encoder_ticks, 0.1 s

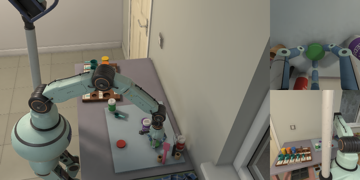R joints 17 50 76 2 48 -81, 574 -180 35, 0 0 -100, 46 89 0, 46, tips 0 -30 145, 27 16 146, -28 16 146. Torso joints 308. Base. Camera 223 -1117 1344, 17 72 -67, 98 -19 4
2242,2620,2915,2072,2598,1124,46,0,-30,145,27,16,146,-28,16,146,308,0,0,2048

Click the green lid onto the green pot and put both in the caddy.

2246,2561,2964,2072,2609,1121,32,0,-3,133,-7,-3,126,7,-4,124,308,0,0,2048
